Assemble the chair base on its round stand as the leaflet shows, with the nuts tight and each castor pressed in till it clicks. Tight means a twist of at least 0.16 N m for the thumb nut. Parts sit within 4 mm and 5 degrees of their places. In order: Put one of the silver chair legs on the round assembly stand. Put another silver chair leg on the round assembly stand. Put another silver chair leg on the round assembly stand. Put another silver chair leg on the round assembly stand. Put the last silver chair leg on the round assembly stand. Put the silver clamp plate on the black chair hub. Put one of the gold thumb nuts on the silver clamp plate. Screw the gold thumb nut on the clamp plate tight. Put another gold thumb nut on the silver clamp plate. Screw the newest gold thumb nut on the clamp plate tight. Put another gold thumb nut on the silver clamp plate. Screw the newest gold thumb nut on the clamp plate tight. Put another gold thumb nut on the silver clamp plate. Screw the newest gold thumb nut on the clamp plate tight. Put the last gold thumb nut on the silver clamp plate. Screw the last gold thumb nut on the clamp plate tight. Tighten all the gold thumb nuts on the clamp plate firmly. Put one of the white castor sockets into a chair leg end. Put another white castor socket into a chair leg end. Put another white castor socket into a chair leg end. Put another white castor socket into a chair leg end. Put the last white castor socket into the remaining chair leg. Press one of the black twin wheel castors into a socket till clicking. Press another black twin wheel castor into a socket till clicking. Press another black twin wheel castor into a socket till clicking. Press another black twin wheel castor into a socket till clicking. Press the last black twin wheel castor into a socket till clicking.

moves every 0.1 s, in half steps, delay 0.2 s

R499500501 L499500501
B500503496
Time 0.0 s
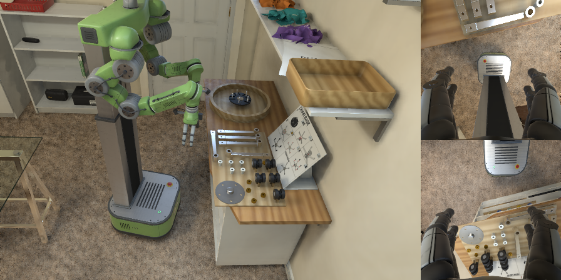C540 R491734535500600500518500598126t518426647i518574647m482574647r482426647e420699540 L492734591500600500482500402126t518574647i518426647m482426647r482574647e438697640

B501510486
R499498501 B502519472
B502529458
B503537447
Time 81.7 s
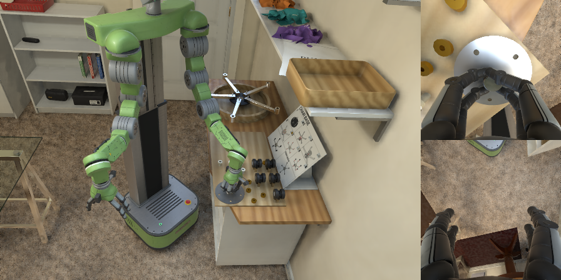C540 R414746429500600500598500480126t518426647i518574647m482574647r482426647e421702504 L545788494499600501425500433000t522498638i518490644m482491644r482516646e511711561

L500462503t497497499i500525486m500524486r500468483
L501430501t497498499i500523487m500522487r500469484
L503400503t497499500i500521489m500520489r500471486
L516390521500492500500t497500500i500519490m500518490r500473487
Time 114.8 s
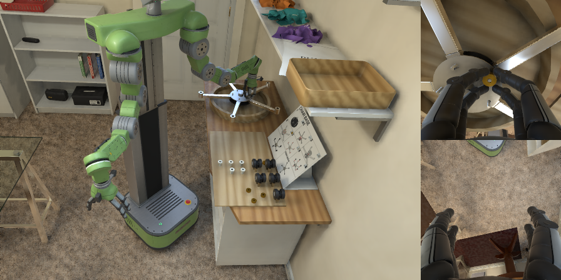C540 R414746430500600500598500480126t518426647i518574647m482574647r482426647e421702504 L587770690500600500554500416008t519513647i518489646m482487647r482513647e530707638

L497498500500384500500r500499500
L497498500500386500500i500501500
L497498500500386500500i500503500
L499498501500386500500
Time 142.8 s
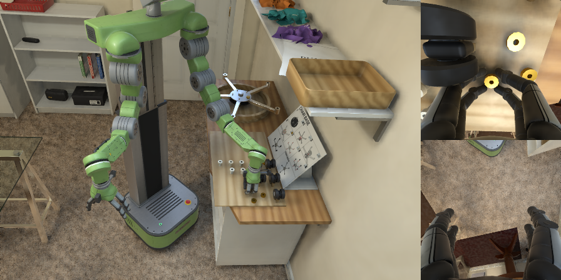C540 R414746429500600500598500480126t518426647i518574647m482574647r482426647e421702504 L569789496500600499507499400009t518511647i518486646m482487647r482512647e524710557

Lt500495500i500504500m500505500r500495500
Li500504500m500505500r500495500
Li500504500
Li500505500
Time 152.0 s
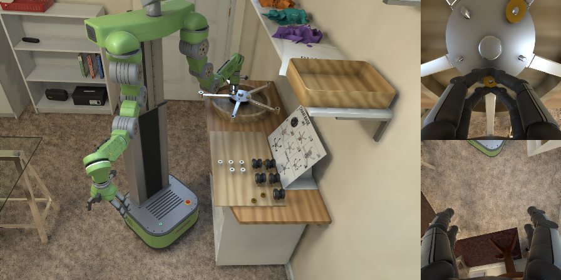C540 R414746430500600500598500480126t518426647i518574647m482574647r482426647e421702504 L560771698501600500489500401000t519501645i518494646m482497646r482504647e515720636

L497502500500610500500
L497502500500610500500
L497502500501610501500
L497502500501610501500
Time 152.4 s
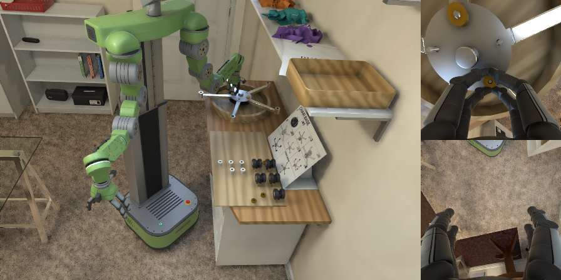C540 R414746430500600500598500480126t518426647i518574647m482574647r482426647e421702504 L560771698501600500415501448000t519500645i518493647m482498645r482505647e515720636

L497502500500610500500
L499502499500610500500
L499502499500608500500i500514493
L497502497500608500500
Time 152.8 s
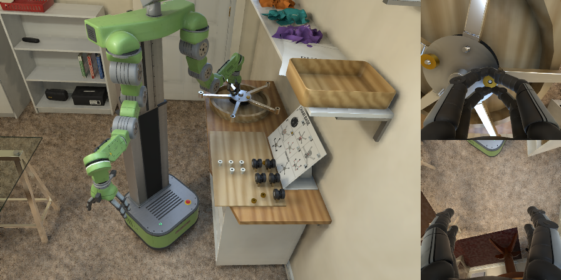C540 R414746430500600500598500480126t518426647i518574647m482574647r482426647e421702504 L560771698501600500401500517000t519500645i518492647m482498645r482505647e515719636

L497502497500610500500
L497502497500610500500
L497502497500608500500
L497502497500608500500
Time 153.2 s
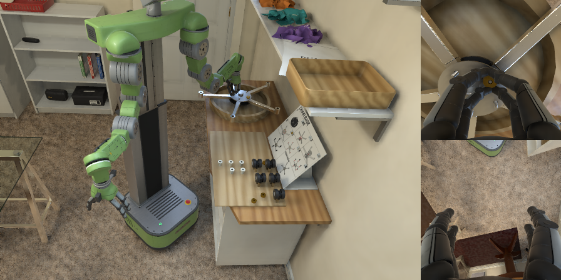C540 R414746430500600500598500480126t518426647i518574647m482574647r482426647e421702504 L560771698501600500445500584000t519500645i518493647m482498645r482505647e515719636

L497502497501610501500
L496500499501610501500
L496500499500610500500
L496502499500610500500
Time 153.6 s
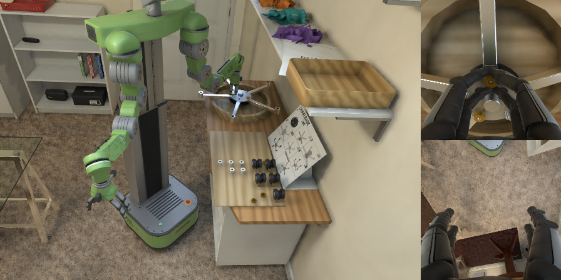C540 R414746430500600500598500480126t518426647i518574647m482574647r482426647e421702504 L560771698500600500524500597000t519501645i518493646m482499645r482506648e515718636

L496500499500610500500
L496500499500608500500
L496500499501608499500
L496500499501610499500t500493497
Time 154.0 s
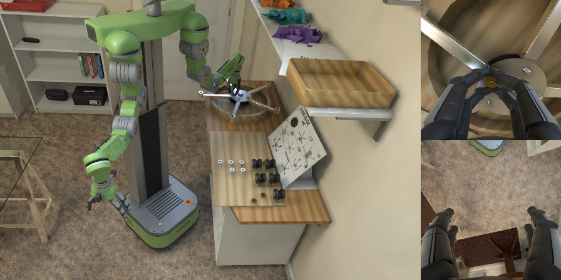C540 R414746430500600500598500480126t518426647i518574647m482574647r482426647e421702504 L560771698500600500592500539000t519501645i518494646m482499645r482507648e515717636

L497500500500610500500
L499500499500608500500
L499500499501608499500
L499502499501610499500
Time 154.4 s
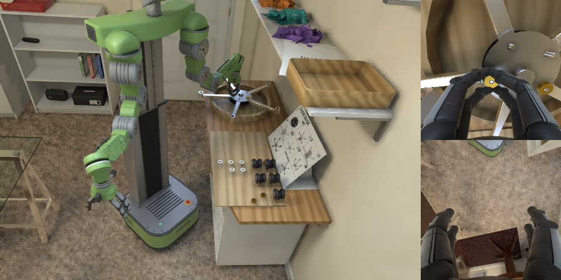C540 R414746430500600500598500480126t518426647i518574647m482574647r482426647e421702504 L560771698500600500595499469000t519501645i518493646m482498645r482508648e515716636

L497502497500602500500
L497502497500562500500
L497502497500522500500
hold
